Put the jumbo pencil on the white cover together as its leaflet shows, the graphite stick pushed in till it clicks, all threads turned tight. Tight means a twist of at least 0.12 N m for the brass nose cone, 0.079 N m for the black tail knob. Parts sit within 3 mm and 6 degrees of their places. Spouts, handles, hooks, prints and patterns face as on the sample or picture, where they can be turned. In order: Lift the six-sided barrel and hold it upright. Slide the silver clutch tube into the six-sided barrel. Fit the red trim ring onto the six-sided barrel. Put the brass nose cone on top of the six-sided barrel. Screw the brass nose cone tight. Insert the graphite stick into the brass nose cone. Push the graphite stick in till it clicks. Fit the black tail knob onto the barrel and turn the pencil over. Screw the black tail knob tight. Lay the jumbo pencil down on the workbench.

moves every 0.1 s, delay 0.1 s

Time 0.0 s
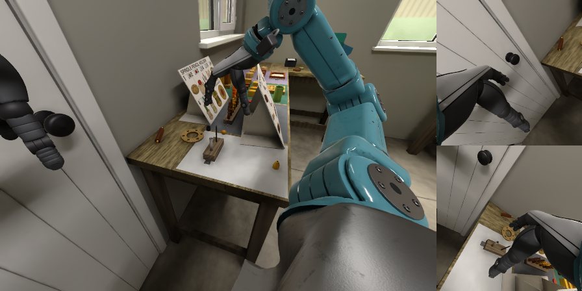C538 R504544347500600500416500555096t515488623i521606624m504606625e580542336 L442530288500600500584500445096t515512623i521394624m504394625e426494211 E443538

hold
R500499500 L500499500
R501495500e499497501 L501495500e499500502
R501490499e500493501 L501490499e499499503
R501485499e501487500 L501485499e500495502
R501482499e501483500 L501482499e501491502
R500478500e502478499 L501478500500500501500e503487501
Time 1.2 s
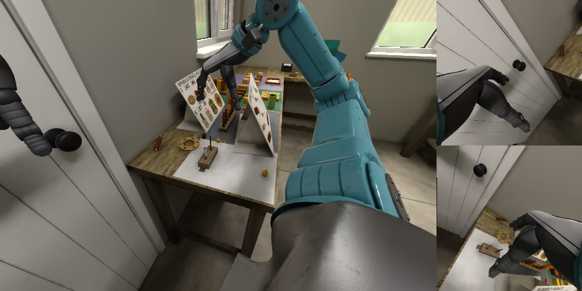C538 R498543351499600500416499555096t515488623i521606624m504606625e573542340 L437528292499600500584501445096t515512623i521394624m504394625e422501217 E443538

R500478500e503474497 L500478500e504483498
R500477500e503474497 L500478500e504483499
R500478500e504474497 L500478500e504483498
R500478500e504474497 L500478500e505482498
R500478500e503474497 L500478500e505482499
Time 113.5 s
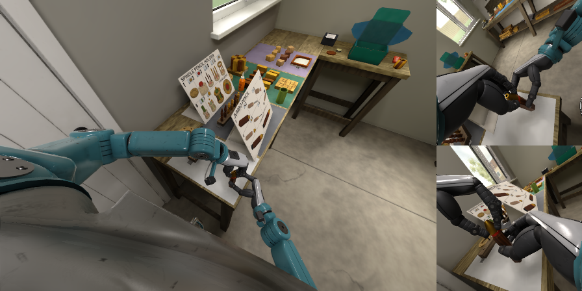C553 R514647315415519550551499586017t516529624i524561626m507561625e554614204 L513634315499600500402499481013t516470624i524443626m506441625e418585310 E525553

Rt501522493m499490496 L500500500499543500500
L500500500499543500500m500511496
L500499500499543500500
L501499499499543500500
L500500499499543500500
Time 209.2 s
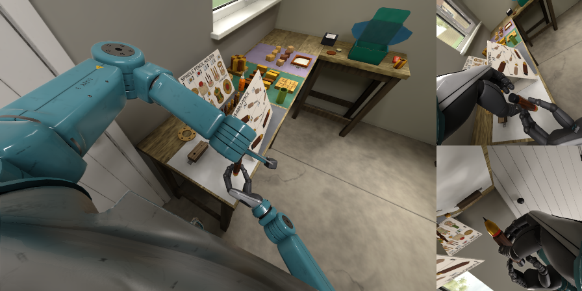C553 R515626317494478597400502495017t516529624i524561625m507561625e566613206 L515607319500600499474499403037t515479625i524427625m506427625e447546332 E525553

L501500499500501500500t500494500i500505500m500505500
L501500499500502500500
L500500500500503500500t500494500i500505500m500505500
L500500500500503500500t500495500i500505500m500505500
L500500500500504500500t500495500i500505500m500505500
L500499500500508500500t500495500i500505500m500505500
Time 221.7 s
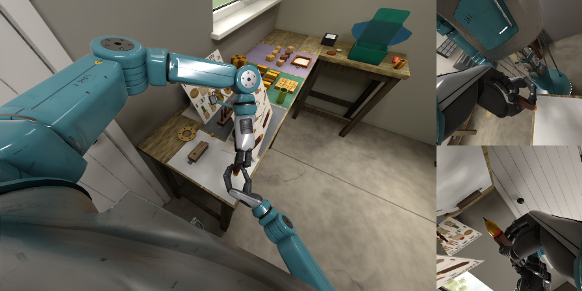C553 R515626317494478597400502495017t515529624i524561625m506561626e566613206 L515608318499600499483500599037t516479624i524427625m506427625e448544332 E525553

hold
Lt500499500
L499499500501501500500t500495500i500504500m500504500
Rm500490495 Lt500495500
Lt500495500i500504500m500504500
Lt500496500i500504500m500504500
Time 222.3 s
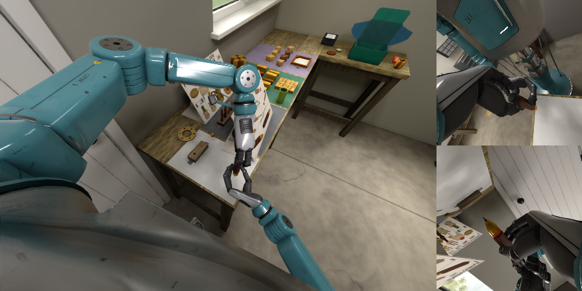C553 R515626317494478597400502495017t516529624i524561625m506561625e566613206 L515607318500600500484500599031t515476624i524430625m506430625e448543332 E525553

Lt500496500i500504500m500504500
Lt500496500i500504500m500504500
Lt500496500i500504500m500504500
Lt500496500i500504500m500504500
Lt500496500i500504500m500504500
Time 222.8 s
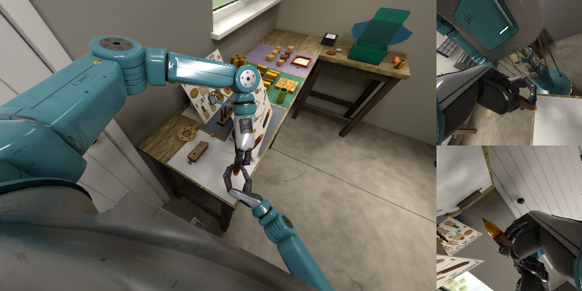C553 R515626317494478597400502495017t516529624i524561625m507561625e566613206 L515607318500600500484500599019t516470624i524436625m506435625e448543332 E525553

Lt499501500i500504500m500504500
L500500499500501500500t500499499i499500500m500499500
L500500499500505500500t501489497i499504499m500503499
L500500500500510500500t502478492i498507497m499507496
L500500500499514500500t502474490i498512496m499511495
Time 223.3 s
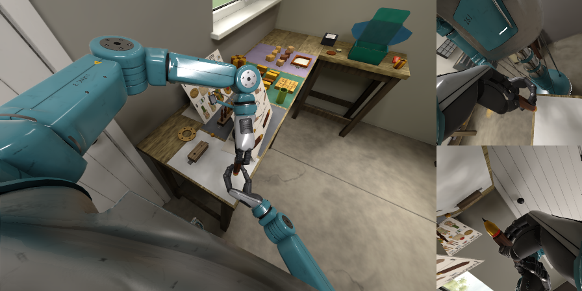C553 R515626317494478597400502495017t516529624i524561625m507561625e566613206 L515607317500600500487500599016t516469624i524438625m506438625e448543332 E525553

L500500500499515500500
L500500500500514500500t501477491i498513495m500511495
L500500500501514500500e512497499
L500500500500515500500
L500500500500515500500
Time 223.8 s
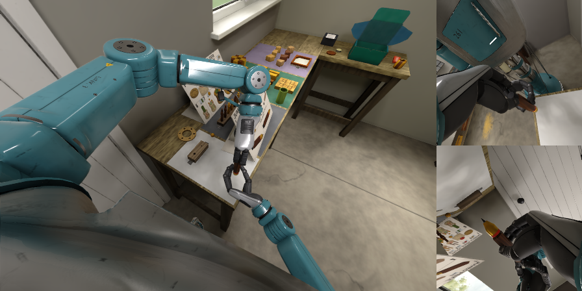C553 R515626317495478597400502495017t515529624i524561625m507562625e566613206 L515607317500600500514500599012t518466624i524439625m506440624e456543331 E525553

L500500500500514500500
L499500500500513500500
Rt503520494i499490497 L499500500500509500500t497477491m500509496
L500500500
hold
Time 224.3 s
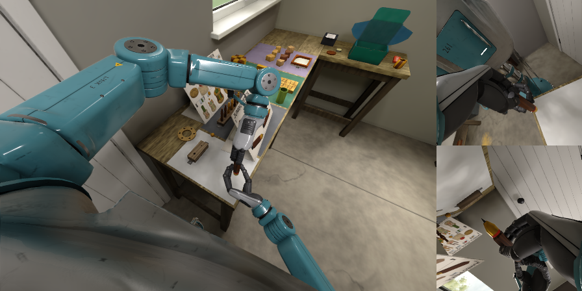C553 R515626317495478597400502495017t515529624i524561625m507562625e566613206 L515607318500600499534501594012t519466624i524438625m506440624e460544330 E525553

hold
L500500500500504500500
R500500500500499500500 L500500500500508500500t495478491
Rt503520494m498488495 L500500500500510500500e508496498
L500500500500509500500
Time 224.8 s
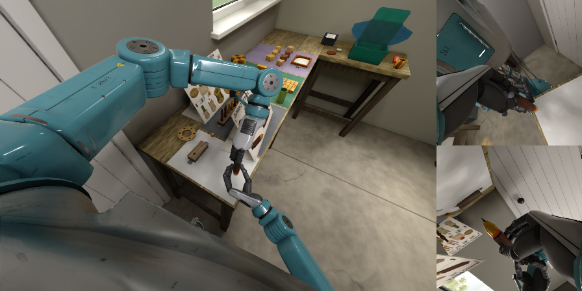C553 R515626317494478597400502495017t515530624i525562626m507563626e566613206 L515607317500600499541501591012t519466624i524438625m506440624e462543330 E525553

L500500500500498500500
Lt493478491
L500500500500497500500
Rt504519494i497488496m500487494 L500500500
hold
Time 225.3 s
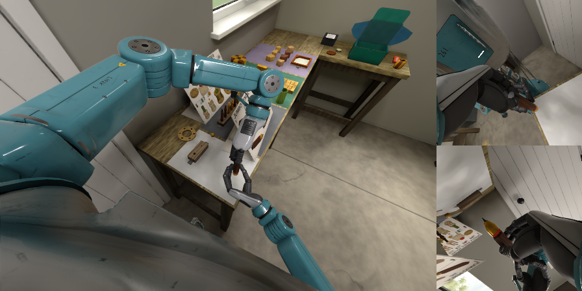C553 R515626317494478597400502495017t515530624i525562626m506563626e566613206 L515607318500600499540501591012t519466624i524438625m506440624e462543330 E525553

Lt495485495i499508498m500506498
Lt499497499i500502499m500501499
L500499500t500501500i500499500m500499500
L500498500t500501500i500499500m500498500
L500494500t499502500i500498500m500497500
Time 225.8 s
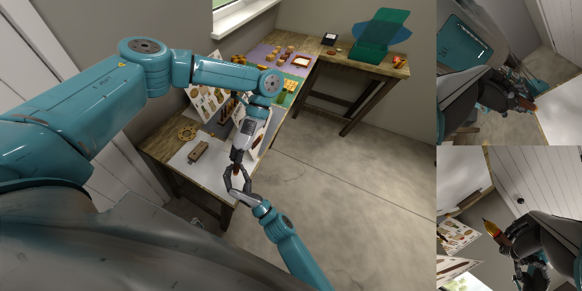C553 R515626317494478597400502495017t516530624i524562626m507563626e566613206 L515607318500600499540501592014t520467624i524437625m506440624e462543330 E525553

L500486500t499502500i500498500m500497500
L499477500500498500500t498507500i500493500m500493500
L495474501500492500500t497512500i500490500m500489500
R500500500501500498500 L490477502500485500500t497510500m500491501
R500502501505500492500t500520494m499491496 L485487504500478500500t497506500
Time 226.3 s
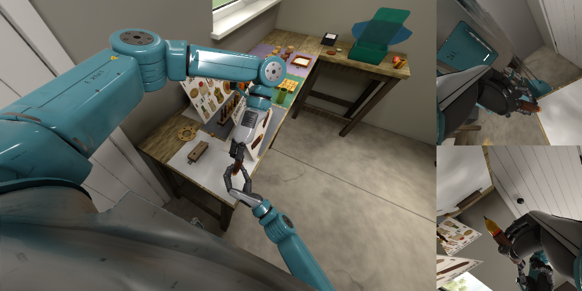C553 R515626317494478597400502494017t518529624i524562626m506561625e566613207 L514599318500600499536501593029t518474624i524430625m506431625e459539331 E525553

R500504502510501484500 L482496505500473500500
R500507503515501475500 L481500505500470500500m500499500e458499502
R500508503519501468500 L481501504500470500500e457496499
R501509504521501465500 L481501504500470500500
R502508504521501463500 L481500505500470500500
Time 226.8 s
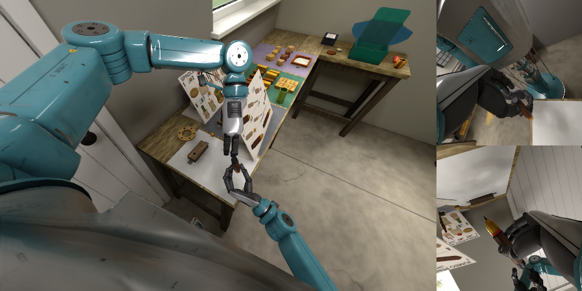C553 R514628317484462591407537499017t518529624i523562626m506561625e566613208 L505595320500600500489500599040t515481624i524426625m506426625e438537332 E525553

R502509504521501462500 L480501505499470500500
R502508504522500463500 L481501505500470500500
R502507504522500463500t499520493 L481501505500470500500e458497485
R502506505522501463500 L481500505500470500500e460496483
R502505505522499463500 L481501505500471500500e461497481
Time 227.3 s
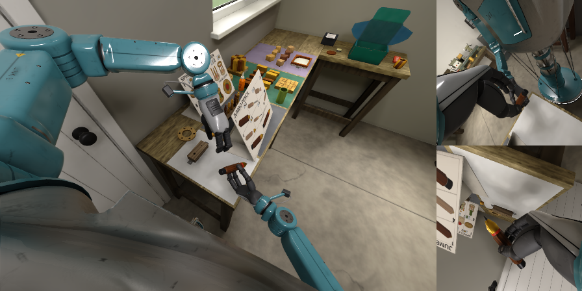C553 R514632319454450573450583525017t517529624i523562626m506561625e567613211 L495596323500600500438500579040t515481624i524426625m506426625e415537326 E525553

R501504505523498464500 L481501505500471500500e463499479
R502503505524496464500 L482500505500471500500e467499478
R501502504523495464500 L483501504500473500500
R501501505523495464500 L486500503500479500500
R501501505523495464500 L491501502500486500500
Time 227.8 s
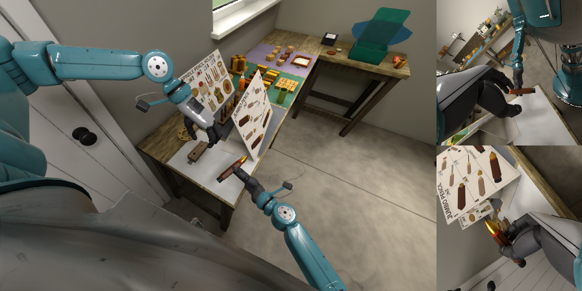C553 R514635321421466551505579561017t516529624i523562626m506561625e568612214 L486596325500600500407500537040t515481624i524426625m506426625e397536316 E525553

R500501505523494464500 L496500501500493500500
R500500504524494464500
R499499503524494465500 L500500500
R498500503523494465500
R498501503523495464500
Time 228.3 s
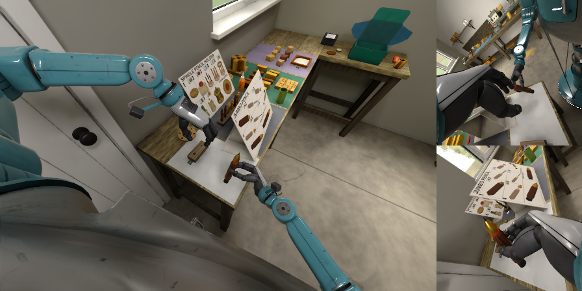C553 R513637322407507535535532588017t516529624i523561626m506561625e572611217 L483596326500600500403500524040t515481624i524426625m506426625e393537312 E525553

R498502503523493464500
R497504504520490465500
R497506505516486464500
R496509505512482464500
R496511505509480463500
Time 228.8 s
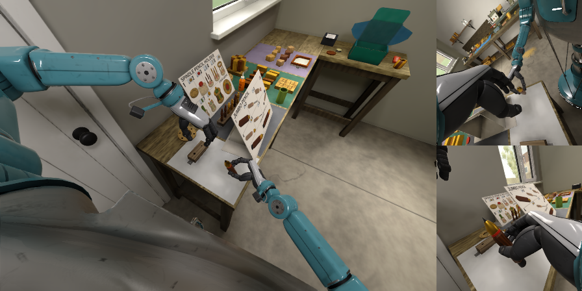C553 R512640324421552531521475595017t516529624i523561626m506561625e574610221 L483596326500600500403500524040t515481624i524426625m506426625e393537313 E525553

R496514505507480462500
R494514505507480463500
R494514504508480463500
R494515504508480463500
R494518504507481464500
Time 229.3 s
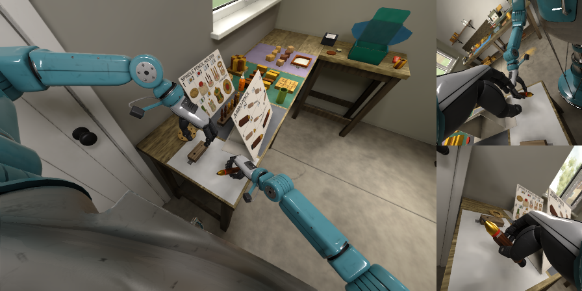C553 R511650326468592521459467585017t516529624i523561626m506561625e575603238 L483596326500600500403500524040t515481624i524426625m506426625e394537313 E525553

R494520503506483468500
R495517502505487476500
R497511501503491484500
R499505500502496492500
hold
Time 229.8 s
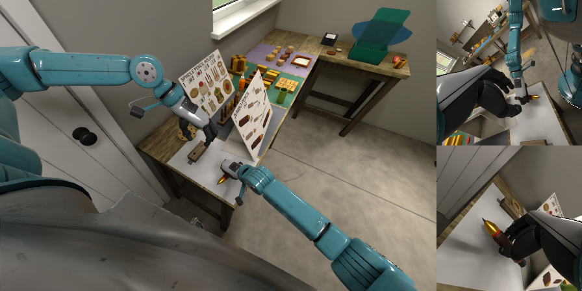C553 R510658328505597526430485569017t516529624i523561626m506561625e571600245 L483596326500600500403500525040t515481624i524426625m506426625e394537313 E525553

R499499500500500500500
R499499500
hold
hold
R500505500498500502500
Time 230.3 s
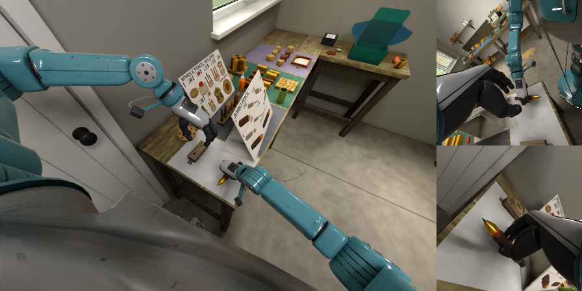C553 R510658328507596526429486569017t516529624i523561626m506561625e570600245 L483596326500600500403500525040t515481624i524426625m506426625e393537313 E525553

R500511500497499503500t500517495i499491497m500493497
R500512501497499502500t499515496i499492497
R500510501498499502500t499514496m500494497
R500508500t500513497i500493498m500494498
R500506500t501512497i500495499m500495498
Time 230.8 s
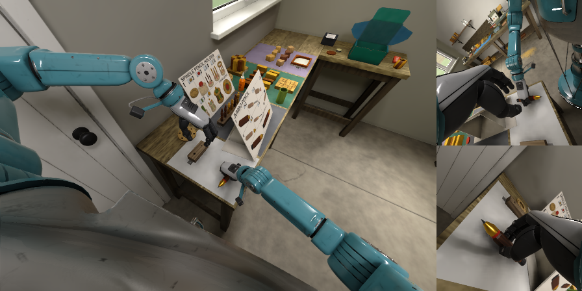C553 R510663328503597523428486568018t514528624i523561625m506561625e570600247 L483596326500600500403500524040t515481624i524426625m506426625e394537313 E525553

R500504500
Rt501512497
hold
Rt501511497
hold
Rt501506499i499498499m500497499
Rt500501500i500501500m500500501
Rt500499500m500501500
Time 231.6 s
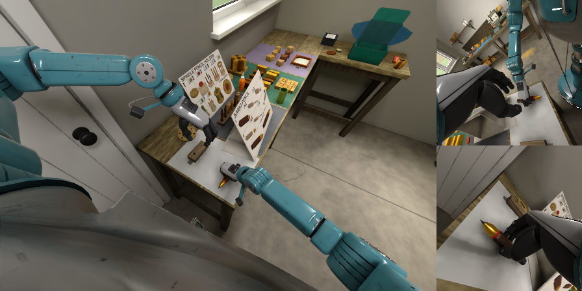C553 R510664328503597523428486568019t514527624i524561625m507562625e569600247 L483596326500600500403500524040t515481624i524426625m506426625e393537313 E525553

Rt500499500i500502500m500502500
Rt500498500i500502500m500502499
Rt500497500i500503500m500503500
Rt501491500i500510500m500509500
Rt501488500i500510500m500509500
Rt502488500
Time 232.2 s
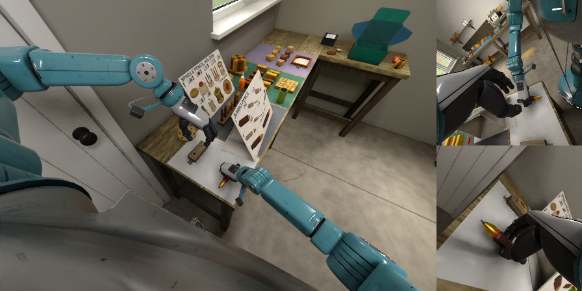C553 R510664328503597523428486568026t514525624i524566626m507567625e569600247 L483596326500600500403500525040t515481624i524426625m506426625e394537313 E525553

Rt502490500
hold
hold
R501498499
R501490499
